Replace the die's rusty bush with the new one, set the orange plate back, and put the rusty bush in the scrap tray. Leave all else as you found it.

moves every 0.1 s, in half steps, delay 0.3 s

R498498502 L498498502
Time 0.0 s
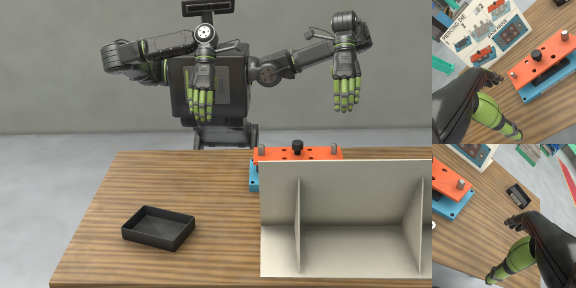C526 R485655625500600499484499401096t515488623i521606624m504606625r487607622l472604602e415623662 L578647611500600499516501599096t515512623i521394624m504394625r487393622l472396602e612629698

hold
Li501500500r500511501l500502501
Li502500500m501500500r500542494l502524507
Li502500500m502500500r502563467l506554496
Lr503551448l507561468
Lr502523457l505538455
Ll501511465
Ll500500486
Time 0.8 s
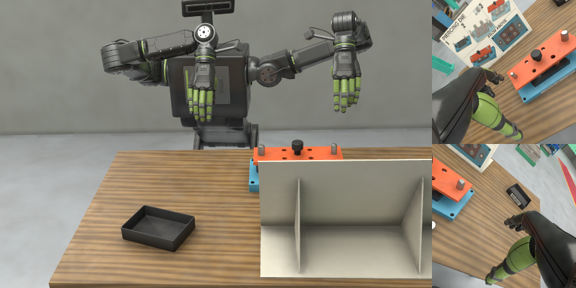C526 R485655625500600499484499401096t515488623i521606624m504606625r487607622l472604602e415623662 L578647611499600499516501599096t515512623i523395624m505394625r488438613l474424609e612629698

Lr500500498l500499494
Lr500500498
Ri501500500r500489501l500498501 Lr500500498
Ri502500500m501500500r500458494l502476507 Lr500500498
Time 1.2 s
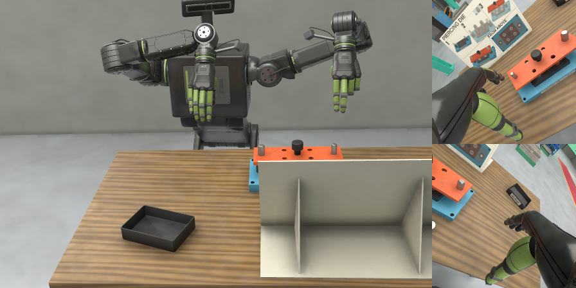C526 R485655625500600499484499401096t515488623i521606624m504606625r487607622l472604602e415623662 L578647611499600499516501599096t515512623i523394624m506394625r490461570l478462563e612629698

Ri502500500m502500500r502437467l506446496
Rm502500500r503450448l507439468 Lr500500498
Rr502477457l505462455 Lr500499499
Rl501489465 Lr500499499
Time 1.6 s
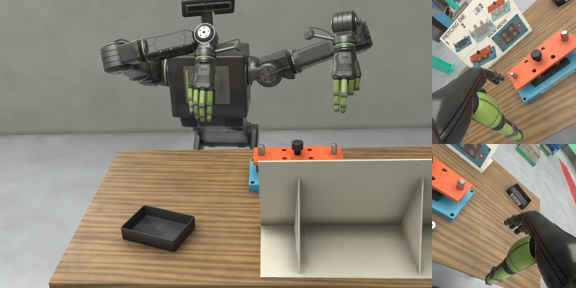C526 R485655625500600499484499401096t515488623i522605624m504606625r487590622l472597606e415623662 L578647611499600499516501599096t515512623i523394624m506394625r490461568l478461560e612629698

Rl500500486
Rt500501500i501499500m500499500r500501495l500501494 Lt500499500i501501500m500501500
R495498507500498500500t500512501i500485501m500488500 L490498503500506500500t500488501i500515501m500512500
R490498517500494500500i500485501e485492508 L477498505498516500500i500515501
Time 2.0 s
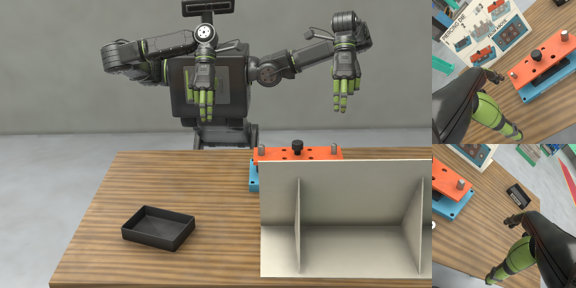C526 R485655625500600499484499401096t515488623i523606624m506606625r490539571l478538564e415623662 L578647611499600499516501599096t515512623i523394624m506394625r490460566l478461560e612629698

R478498536500484500500t500514501i500487500m500488500e463482520 L465500508498526498500t500486501i500513500m500512500
R468496555500476500500t500512500i500489500m500488500e445486526 L456502511498532498500t500489500i500511500m500512500
R460494566500472500500t500513500i500488500m500488500 L452502513496534500500t500488500i500512500m500512500
R457494572502468500500t500513500i500488500m500488500 L450504512496536500500t500488500i500505500m500512500
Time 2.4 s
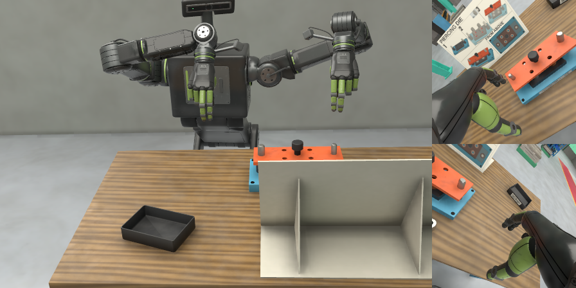C526 R485655627500600499486499401083t515497624i523593625m506597625r490540566l478539560e413622662 L576647611499600499521501598082t515503624i523407625m506403625r490460566l478461560e612629698

R459496574502468500500t500511500i500495500m500488500 L450504512496538500500t500495500i500505500m500505500
R462496570502470500500t500503500i500496500m500495500 L450504510496538500500t500497500m500505500
R467496557502476500500t500502500m500496500 L452504511498536498500t500502500i501500500m501500500
R478498538502482500500t500501500l501500499 L452502511498536498500t500491499i500504500m500506499r500500499l501500499
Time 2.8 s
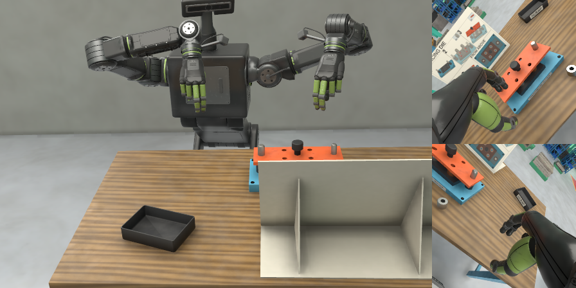C526 R477654640500600499506499400054t515512624i523579625m506583625r490540566l478539560e400621668 L567648614501600497545503589055t515489624i523420625m506418625r490460566l478461560e611630696

R488500521t501513498i500494499m500493498r500500498l501500498 L450504510498536500500t500499500i500501500m500501500r501500500
Rt500505499i500497499m500497499r500500499l500500499 L450504510498536500500t501489499i499507499m500506499r500500498l500500498
Rt501513498i500493499m500494499r500500497l500500498 L452504511496536500500t500502500i500499500m500499500r500500501l500500501
Rt499494501i500503501m500503501r500500501l500500501 L452504511496538500500r500500501l500500501
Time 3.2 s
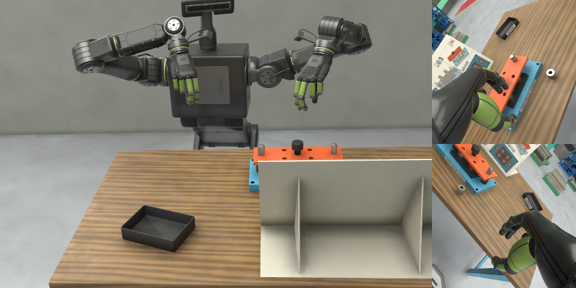C526 R471654652500600499524499403043t515517624i523575625m506575625r490540566l479539560e390624672 L556649616501600494568503573049t515485624i524421625m506422625r490460566l478461560e610628694

L450502510498538500500r500500501
Rt499492501 L450502510498536500500i500499500
L450504510496536500500
L450504510496536500500
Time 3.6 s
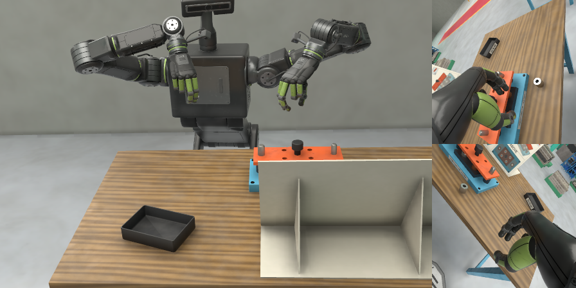C526 R470654652500600500525500403028t516527623i523570625m506570624r490540564l479539558e389624673 L546651618500600492586504551043t515482624i524423625m506424625r490460566l479461560e608626690

L452504511498536498500
R498498502 L452504511498536498500
L450504512498536500500
L450502512498536500500
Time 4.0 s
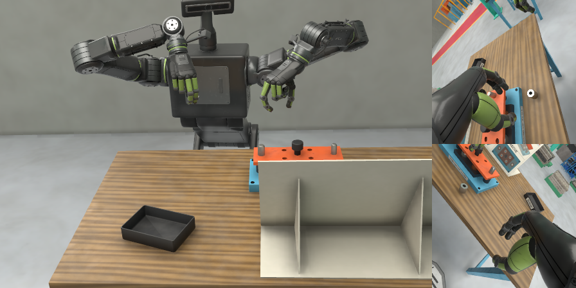C526 R470654652500600500525500403040t515520624i523574626m506574625r490540566l479539560e389624673 L534652620499599490597504522046t515484624i524423625m506423625r490460566l479461560e603622683

L457502509498534500500
L463502508498528500500
L477502507498518500500
L489500505
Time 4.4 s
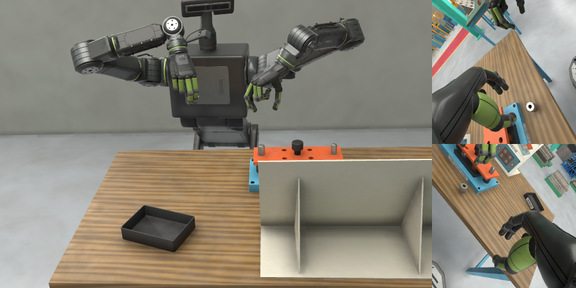C526 R470654652500600500525500403040t515520624i523574626m506574625r490540566l479539560e389624673 L524653622497599489600502495046t515484624i524423625m506423625r490460566l479461560e597619676

hold
hold
hold
hold
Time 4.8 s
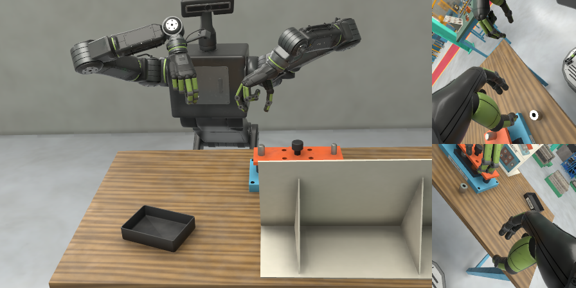C526 R470654652500600500525500403040t515520624i523574626m506574625r490540566l479539560e389624673 L520654622496599488599502484046t515484624i524423625m506423625r490460566l479461560e595618674

R498498502
R498496504 L498494502
hold
L498496504
R498498502
hold
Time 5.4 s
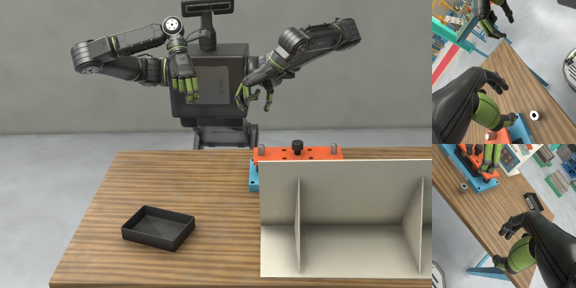C526 R470654653500600500525500403040t515520624i523574626m506574625r490540566l479539560e389624673 L520653622496599488599502484046t515484624i524423625m506423625r490460566l479461560e595618674

B501501500
B508505502
R498498502500498500500 B519512505
B531521509
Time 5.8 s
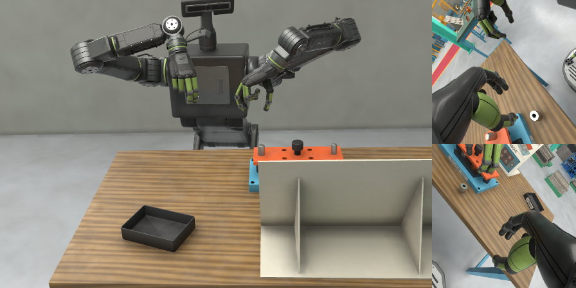C526 R470654653500600500525500403040t515520624i523574626m506574625r490540566l479539560e389624673 L519653623496599488599502484046t515484624i524423625m506423625r490460566l479461560e595618674

R505504489502500500500 B541527511
R507502491 B547531513
B548532513
B546531512
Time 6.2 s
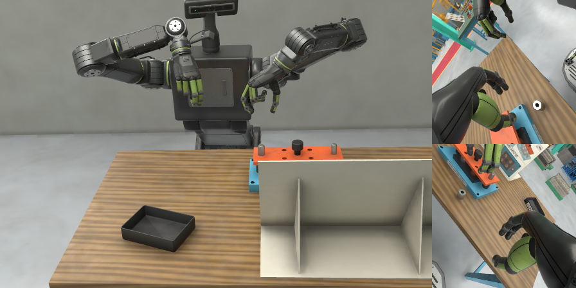C526 R475654643500600499528499404040t515520624i523574626m506574625r490540566l479539560e393624664 L526653614497599487599502486046t515484624i524423625m506423625r490460566l479461560e599618668

B539527510
B529520508
R494496509 B517511505
hold
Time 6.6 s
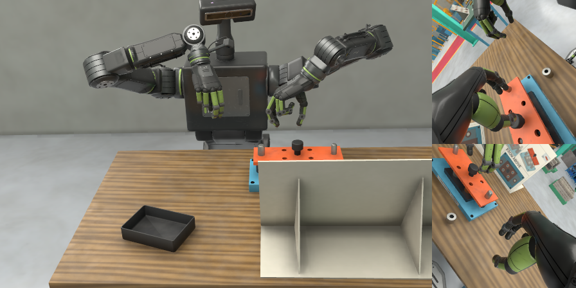C526 R492654617500600500531501405040t515520624i523574626m506574625r490540566l479539560e409624633 L543654590497599488599502490046t515484624i524423625m506423625r490460566l479461560e615618646

hold
hold
hold
hold
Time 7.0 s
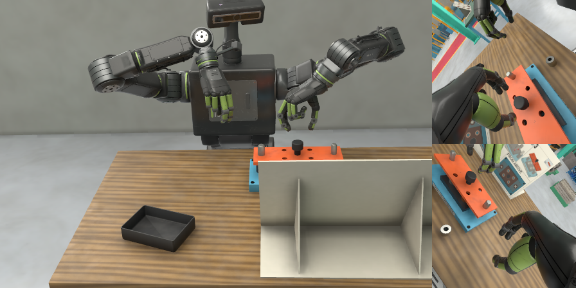C526 R494654613500600500532500405040t515520624i523574626m506574625r490540566l479539560e412624628 L545653587497599488600502491046t515484624i524423625m506423625r490460566l479461560e618618643

hold
hold
hold
L497508504t500498500i500502500m500501500
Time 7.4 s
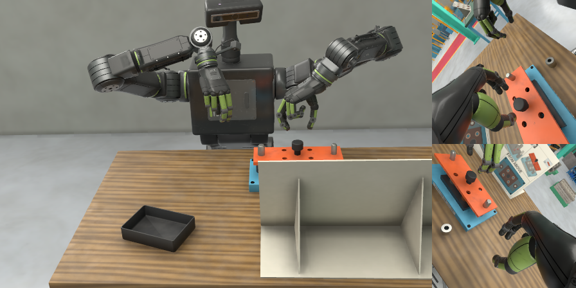C526 R494654613500600500532500405040t515520624i523574626m506574625r490540566l479539560e412624627 L546654586497599488600502491046t515484624i524423625m506423625r490460566l479461560e618618643

L498522502t500495500m500502500r500500499l500500499
L498538502t500499500i500501500m500499500l501500500
L498550502m500500501
L498554502
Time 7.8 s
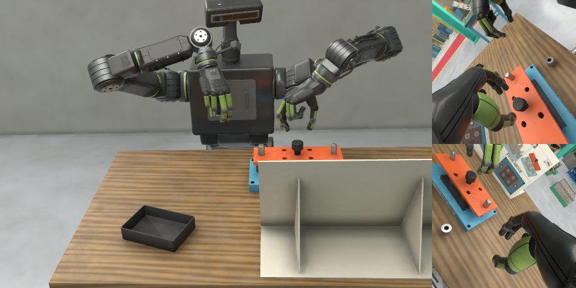C526 R494654613500600500532500405040t515520624i523574626m506574625r490540566l479539560e412624627 L546655586497599488600502491045t515483624i524423625m506423625r490460566l479461560e618618643

L498552502m500501500
L497542504
L497528504
L498512502
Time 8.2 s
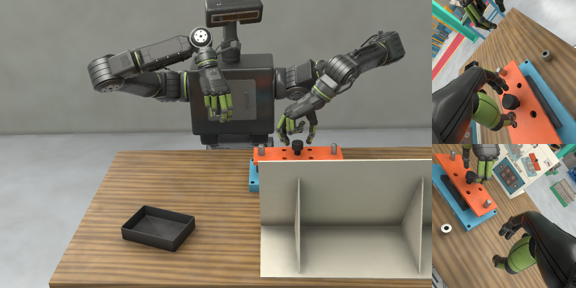C526 R494654613500600500532500405040t515520624i523574626m506574625r490540566l479539560e412624627 L545667586497599488600502491044t515482624i524424625m506424626r490460566l479461560e620623642

hold
hold
hold
Lt500495500i500505500m500505500
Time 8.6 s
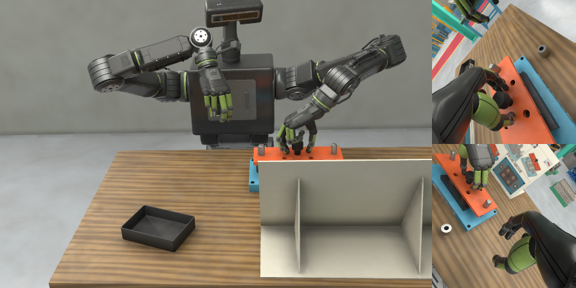C526 R494654613500600500532500405040t515520624i523574626m506574625r490540566l479539560e412624627 L545672586497599488600502491043t515482624i524424625m506424625r490460566l479461560e621624641

hold
Li500505500m500505500
Lt500497500i500505500m500505500
Lt500497500i500505500m500505500
Lt500497500i500505500m500505500
Lt500496500i500505500m500505500
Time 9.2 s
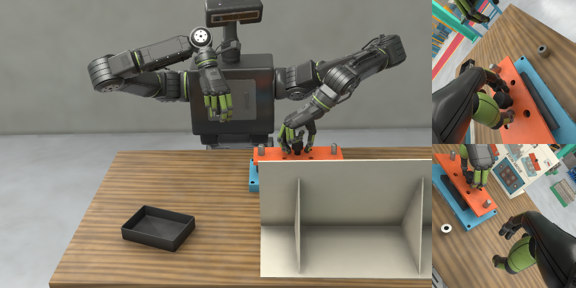C526 R494654613500600500532500405040t515520624i523574626m506574625r490540566l479539560e412624627 L545671586497599488600502491033t515478624i524429625m506429625r490460566l479461560e621624641

Lt500496500i500505500m500505500
Lt500496500i500505500m500505500
Lt500496500i500505500m501500500
Lt500496499i500503499m500502499
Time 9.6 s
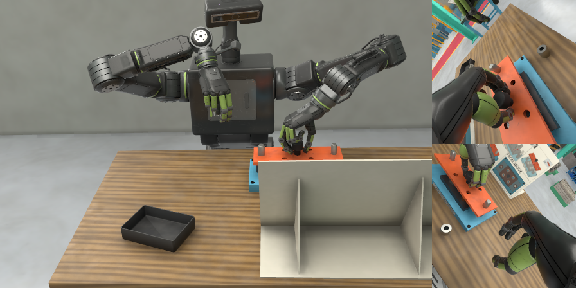C526 R494654613500600500532500405040t515520624i523574626m506574625r490540566l479539560e412624627 L545671586497599488600502491022t515473624i524436626m506436625r490460566l479461560e621624641

Lt501485495i499507497m500507496r500500498l500500498
Lt502476491i498512495m499513494r500500497l500500497
Lt502474490i498513495m499513494r500500497
L497490504r500500497l501500497
L497482504i497513495m500510496r500500497
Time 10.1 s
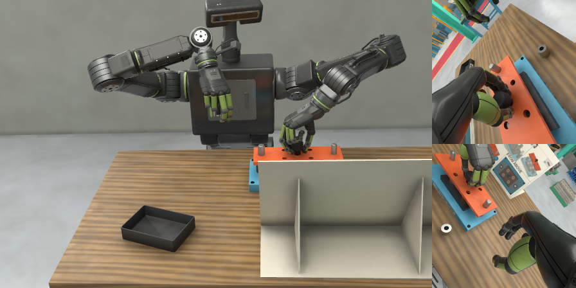C526 R494654613500600500532500405040t515520624i523574626m506574625r490540566l479539560e412624627 L545672586497599488600502491016t516470624i524440625m506439624r490460565l479461559e621624641

L497474504m500510496r500500497l501499498
L495466503r500500497l500500498
L495466503
Li498513496m499510495r500499497l500500498
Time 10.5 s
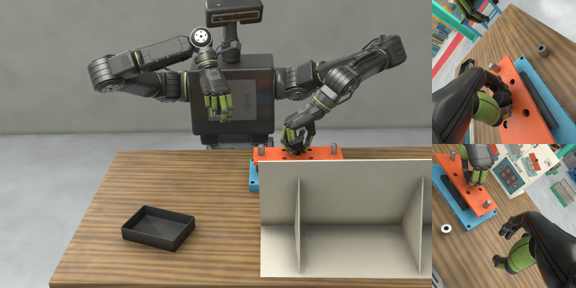C526 R494654613500600500532500405040t515520624i523574626m506574625r490540566l479539560e412624628 L546672586497599488600502491013t516468623i524440625m506441624r490460561l480461555e621624641

L497474506
hold
Lr499499499l500499499
L497482504
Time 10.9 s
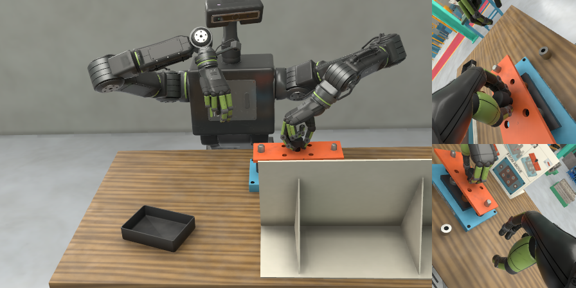C526 R494654613500600500532500405040t515520624i523574626m506574625r490540566l479539560e412624628 L545669586497599488600502491013t515468623i524440625m506441624r491460558l479460553e620623642

L497472504
L498458502t502476491r500498499l500499499
L497444504
L501438504
